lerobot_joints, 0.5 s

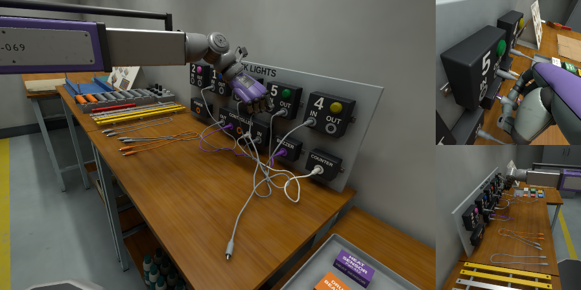R joints 12 90 154 -37 -63 98, 772 -242 174, 45 -2 -89, -3 -100 0, 0, tips 18 38 105, 19 58 103, 7 32 69, -8 29 62, -17 31 55. Torso joints 693. Base. Camera 232 -633 390, 61 65 -46, 75 -66 6
{"j1.pos": 11.6, "j2.pos": 90.3, "j3.pos": 153.9, "j4.pos": -36.7, "j5.pos": -63.1, "j6.pos": 98.4, "grip.pos": 0, "thumb_x.pos": 18.4, "thumb_y.pos": 37.7, "thumb_z.pos": 104.6, "index_x.pos": 19.3, "index_y.pos": 57.7, "index_z.pos": 102.9, "middle_x.pos": 6.9, "middle_y.pos": 32.2, "middle_z.pos": 69.0, "ring_x.pos": -7.5, "ring_y.pos": 28.7, "ring_z.pos": 62.3, "little_x.pos": -17.1, "little_y.pos": 30.8, "little_z.pos": 55.1, "t1.pos": 692.6, "forward.pos": 0.0, "left.pos": 0.0, "turn_left.pos": 0.0}

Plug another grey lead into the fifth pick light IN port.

{"j1.pos": 11.3, "j2.pos": 90.2, "j3.pos": 169.0, "j4.pos": -36.9, "j5.pos": -63.1, "j6.pos": 98.9, "grip.pos": 0, "thumb_x.pos": 20.2, "thumb_y.pos": 51.1, "thumb_z.pos": 95.6, "index_x.pos": 21.1, "index_y.pos": 47.5, "index_z.pos": 96.6, "middle_x.pos": 6.9, "middle_y.pos": 32.7, "middle_z.pos": 69.2, "ring_x.pos": -8.2, "ring_y.pos": 28.4, "ring_z.pos": 61.9, "little_x.pos": -16.4, "little_y.pos": 30.9, "little_z.pos": 56.0, "t1.pos": 692.6, "forward.pos": 0.1, "left.pos": 0.0, "turn_left.pos": 0.0}
